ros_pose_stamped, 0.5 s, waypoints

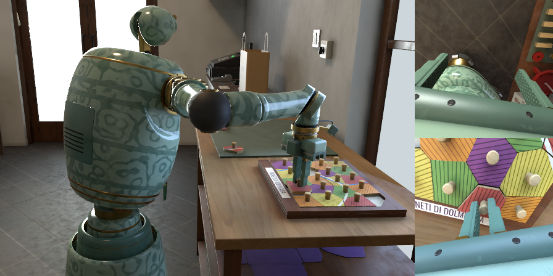R 228 -564 854, 0 0 -100, -20 -98 0, 14. L 348 255 492, -1 0 -100, 65 -76 0, 110. Base. Camera -627 -1061 1243, 68 68 -28, 71 -71 2
right_pose: {position: {x: 0.2278, y: -0.5636, z: 0.8543}, orientation: {x: -0.995, y: 0.103, z: 0.002, w: 0.002}}
right_gripper: {position: 0.0143}
left_pose: {position: {x: 0.3479, y: 0.2549, z: 0.4915}, orientation: {x: 0.939, y: 0.344, z: -0.004, w: 0.001}}
left_gripper: {position: 0.1100}
base: {forward: 0.0000, left: 0.0000, turn_left: 0.000}

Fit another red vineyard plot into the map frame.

right_pose: {position: {x: 0.2277, y: -0.5640, z: 0.8416}, orientation: {x: -0.995, y: 0.103, z: 0.001, w: 0.001}}
right_gripper: {position: 0.0000}
left_pose: {position: {x: 0.3479, y: 0.2550, z: 0.4914}, orientation: {x: 0.939, y: 0.344, z: -0.004, w: 0.000}}
